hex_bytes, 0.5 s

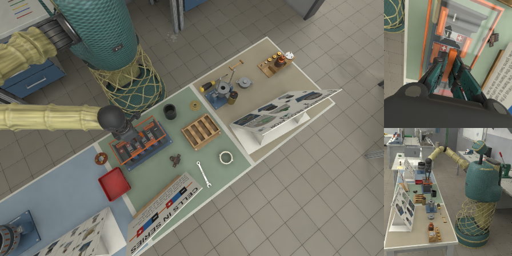R -250 799 206, 5 100 -3, 57 -5 -82, 13. Base. Camera 960, 1 95 30, 100 -1 0

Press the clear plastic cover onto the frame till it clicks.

7D67EE8837EF818801FFF800800800
